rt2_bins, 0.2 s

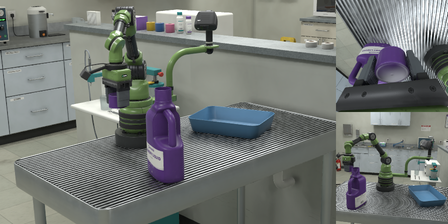R 237 -249 243, 0 0 -100, -100 9 0, 57. Camera 1646 -1213 649, -75 62 -25, 64 76 -3

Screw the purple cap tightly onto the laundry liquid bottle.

0 147 141 154 128 128 141 127
